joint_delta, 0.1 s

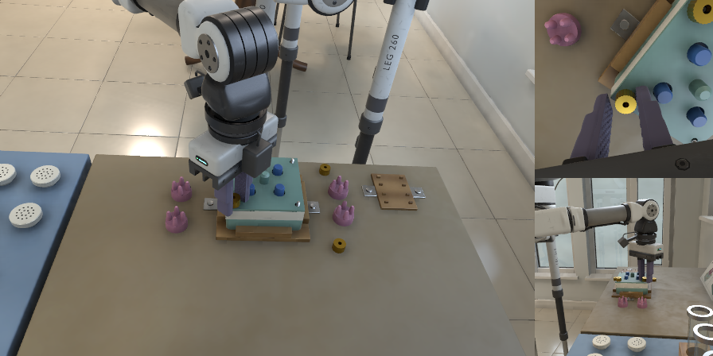R joints 54 97 -83 110 -81 94 -15, 706 12 67, 0 1 -100, -95 31 0, 24. Torso joints 514. Base. Camera 1074 155 489, -70 -19 -69, -33 94 8

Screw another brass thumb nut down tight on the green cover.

R497487509498491515192500 B500500500
